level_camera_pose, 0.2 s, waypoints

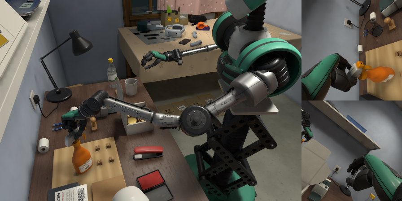R -31 556 1127, -76 57 -31, -52 -82 -22, 13, tips 15 33 124, 24 61 125, 7 61 125, -10 40 66, -22 39 59. L -303 596 591, -26 91 -31, 79 2 -61, 8, tips 15 -32 123, 15 -65 125, 7 -45 62, -10 -43 56, -22 -42 51. Base. Camera 821, 0 58 81, 100 0 0
R492639532424557469448418478013t500500500i500500500m500500500r500500500l500500500 L424649398474591469579502439008t500500500i500500500m500500500r500500500l500500500 B500500500

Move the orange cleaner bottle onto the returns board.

Rl501500499 L424649398474591469579502439013t500504500i500497500r500501500l501501501
